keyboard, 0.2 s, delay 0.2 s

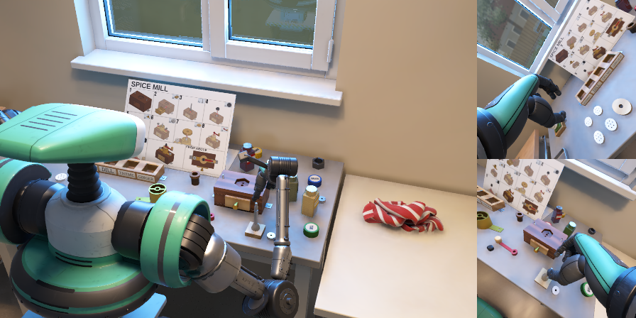R 52 908 1152, -32 95 7, 14 -2 99, 18, tips 15 24 125, 15 70 125, 6 44 74, -10 40 66, -22 39 60. L -591 815 1323, -6 89 44, -56 34 -76, 36, tips 15 -22 124, 24 -72 126, 6 -72 125, -10 -40 66, -21 -39 60. Base. Camera 1064, 0 57 83, 100 0 0

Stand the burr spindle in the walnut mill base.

R> d1 f4 s2 e2 j1
